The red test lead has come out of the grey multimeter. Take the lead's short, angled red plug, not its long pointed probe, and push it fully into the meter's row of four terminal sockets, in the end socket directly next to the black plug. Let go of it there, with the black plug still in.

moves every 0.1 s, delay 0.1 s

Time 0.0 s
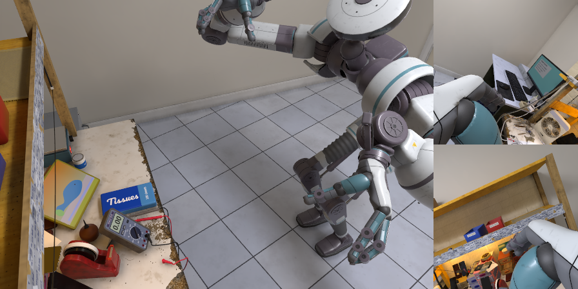C542 R507604490486550414402479503119t521486652i530630654m506630655e500655615 L557648354418545464456492590119t521513652i530370654m506370654e683677363

hold
L500501500
R500501500
Re502499503 Le501499502
Re504497505 Le502498502
R500500500e505496507 L500500500e503497503
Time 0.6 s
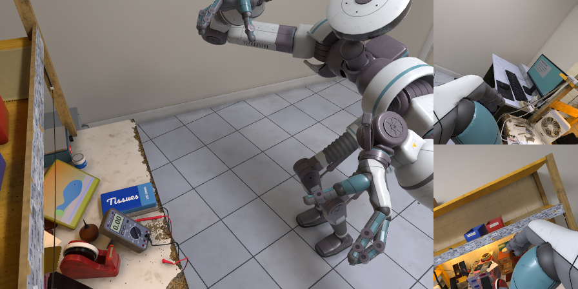C542 R507604490486550414402479503119t521486652i530630654m506630655e500655615 L557648354418545464456492590119t521513652i530370654m506370654e683677364

Re505497507 Le503498504
R499501500e506495508 Le504496504
Re506494509 Le504496505
Re507494509 Le504496505
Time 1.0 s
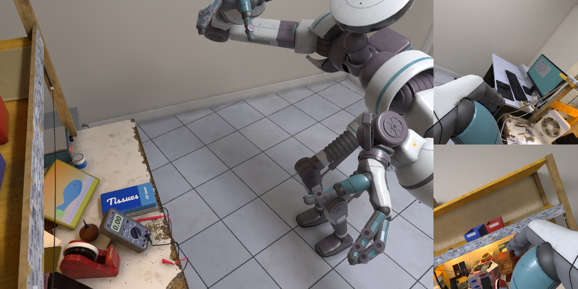C542 R507604490486550414402479503119t521486652i530630654m506630655e502653618 L557648354418544464456492590119t521513652i530370654m506370654e684675365

Re507494509 Le504495506
Re507493509 Le505495506
Re507493509 Le505495506
Re507493508 Le505495506
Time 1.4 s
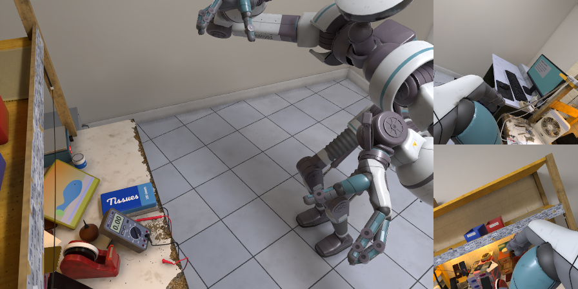C542 R507604490486550414402478503119t521486652i530630654m506630655e505650622 L557648354418544464457492590119t521513652i530370654m506370654e686674367

Re507493508 Le504495507
Re508492509 L500500500e505494507
Re508491510 Le506492507
R499500500e508491509 L500500500e506491507
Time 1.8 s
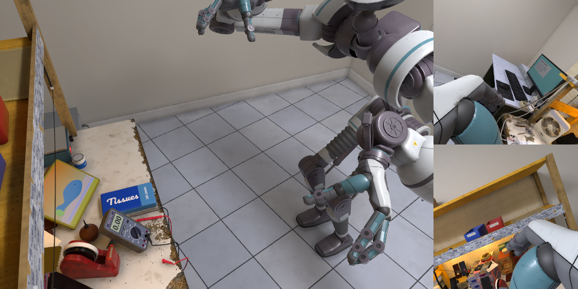C542 R507604490487550414402479503119t521486652i530630654m506630655e508647625 L557649354418545464457492590119t521513652i530370654m506370654e688671370

Re508491509 Le506491507
Re508491508 L500499500e505491506
R500500500e506493506 Le504493505
Re504495504
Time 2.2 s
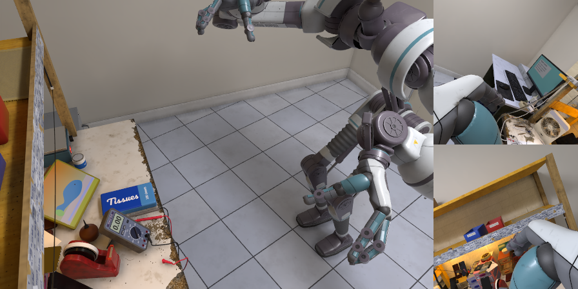C542 R506604490486550414402479503119t521486652i530630654m506630655e511644629 L557648354418544464456492590119t521513652i530370654m506370654e690668372

hold
R500499500
hold
hold
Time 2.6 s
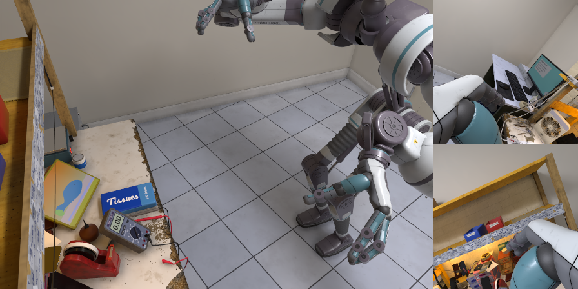C542 R507604490487550414402479503119t521486652i530630654m506630655e512642630 L557649354418545464456492590119t521513652i530370654m506370654e691667373

hold
R493507496500501498500t500502501i500498501m500498500 L492503503500502498500t500498501i500502501m500502500
R486515491499502496500t500505501i500495501m500494500 L484508506500503495500t500495501i500505501m500506500
R478523486499502494500t500508501i500492501m500491500 L476513508500505492500t500492501i500508501m500509500e485469485
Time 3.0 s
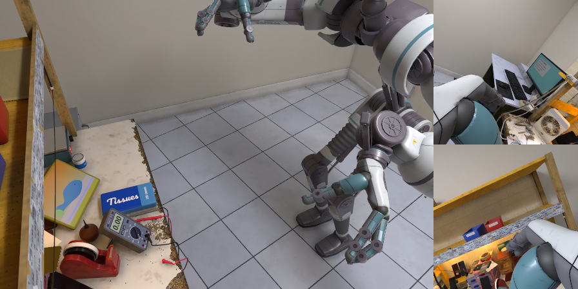C542 R506604489486550414402479503119t521487652i530629654m506630654e512643630 L557649355418545465457492590119t521513652i530371654m506370654e690666373

R475525485498502493500t500510501i500491500m500490500 L473515509500506491500t500490501i500509500m500510500e484466484
R474526484498502493500t500510500i500490500m500490500 L472515509501506491500t500490500i500510500m500510500e474495492
R472531483498503492500t500510500i500490500m500490500 L469518511501507489500t500490500i500510500m500510500e461526500
R468534480498503491500t500510500i500490500m500489500 L464520513501508488500t500490500i500510500m500511500
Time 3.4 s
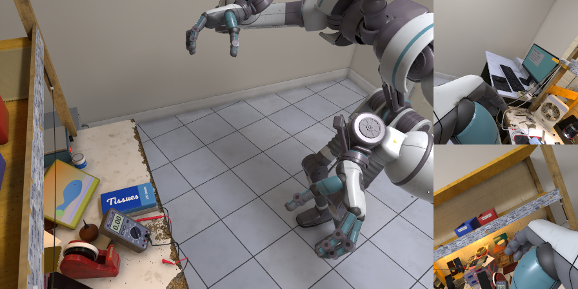C542 R496615483489549413401490507096t522500653i530615655m506616654e512649626 L545656359422556471463497593095t522500653i530385655m506384654e683657368

R464538477498504490500t500511500i500490500m500489500 L460522513500509487500t500489500i500510500m500511500
R463537477498504489500t500511500i500490500m500489500 L459522514500509487500t500489500i500510500m500511500
R464537478498504489500t500510500i500490500m500490500 L459522515500509487500t500490500i500511500m500511500
R465537479498504490500t500503500i500496500m500495500 L460522515501509488500t500491500i500511500m500511500
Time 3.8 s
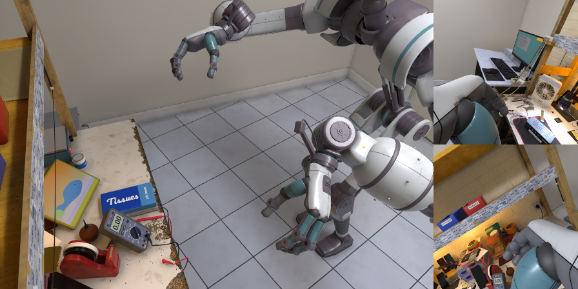C542 R483629475492548413401502511072t522512653i530604655m506604654e512658620 L532664364430568479473502596071t522488653i530396655m506396654e664670369

R464538478498504490500t500502500i500497500m500497500 L460523514501509488500t500491500i500511500m500511500e455513507
R463537478498504490500t500502500i500498500 L460523514500509487500t500491500i500511500m500511500e456510507
R463538478498504490500t500506499i500494499m500497499 L459523514500509487500t500491500i500511500m500511500e455508508
R464538478497504490500t499500500i500499500m500499500 L459522515500508487500t500490500i500506500m500505500e455508510
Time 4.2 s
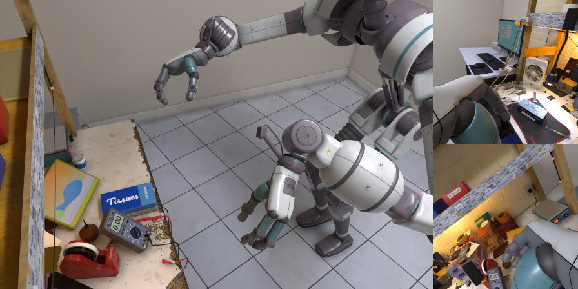C542 R467645465495547412403519516061t522517653i530597655m506598655e512665612 L514675372443581488487506599043t522476653i530412655m506412655e645676372

R465537478497504490500t500503500i500499500m500499500 L459523515500508487500t500499500i500502500m500501500e455506511
R464537478498504490500t500499500i500502500m500501500 L459523515500509487500t500493498i500507498m500504499e456504512
R464538478498504490500 L459523514501509488500t500499500i500502500m500502500e457503513
R464537477498505490500 L459522514501509488500t500499500m499500500e457501515
